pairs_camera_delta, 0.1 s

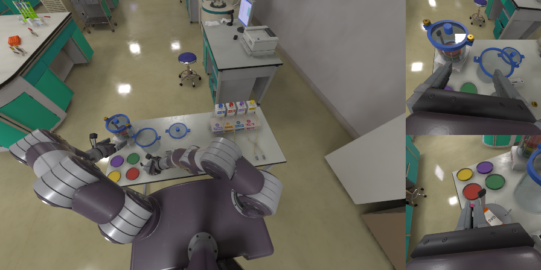R -350 204 868, -81 27 51, 6 -84 53, 9. L -515 39 838, 8 -35 93, 99 10 -5, 94. Base. Camera 972, 0 -53 -85

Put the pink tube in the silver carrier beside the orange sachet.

R: position x=-5 y=+11 z=+5 rotation rx=+0.0 ry=-0.6 rz=-0.2 grip=+1 | L: position x=+0 y=+0 z=+0 rotation rx=+0.0 ry=+0.1 rz=+0.0 | base forward=+0 left=+0 turn_left=+0.0
